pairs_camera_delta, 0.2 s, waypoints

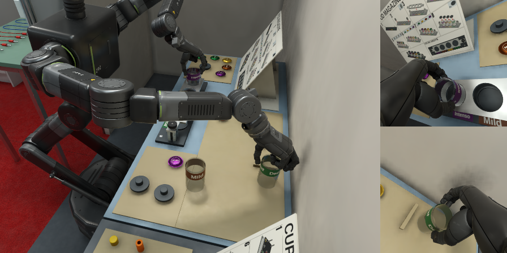R 232 104 768, 0 76 65, 97 15 -18, 62, tips 15 9 124, 24 86 126, 7 86 125, -10 41 66, -21 39 59. L 13 -227 1112, 1 76 64, -96 19 -20, 48, tips 15 -15 124, 23 -78 125, 6 -79 125, -10 -43 56, -22 -42 51. Base. Camera 660, 0 -76 -65

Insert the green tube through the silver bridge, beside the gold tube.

R: position x=+0 y=+0 z=-2 grip=-8 thumb thumb_x=+0 thumb_y=+5 thumb_z=+0 index index_x=+0 index_y=-4 index_z=+0 middle middle_x=+0 middle_y=-5 middle_z=+0 ring ring_x=+0 ring_y=+0 ring_z=+0 little little_x=+0 little_y=+0 little_z=+0 | L: position x=+2 y=+12 z=+10 rotation rx=-0.1 ry=+0.0 rz=-0.1 grip=-15 thumb thumb_x=+3 thumb_y=-45 thumb_z=-16 index index_x=-3 index_y=+26 index_z=-6 middle middle_x=+0 middle_y=+23 middle_z=-8 ring ring_x=+0 ring_y=+0 ring_z=+0 little little_x=+1 little_y=+1 little_z=+0 | base forward=+0 left=+0 turn_left=+0.0
